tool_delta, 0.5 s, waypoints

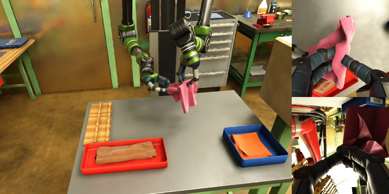R 75 519 864, 63 14 -76, 77 1 64, 0, tips 0 -4 142, 12 2 143, -12 9 145. L 165 479 846, -6 100 -3, 69 2 -72, 1, tips 0 8 142, 12 -11 146, -12 -8 145. Base. Camera 1560, -2 54 84, 100 4 0

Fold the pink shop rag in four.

R516508521492520499500t500514492i500493496m500486493 L522513528500497478499t500484492i500516493m500513494 B500500500
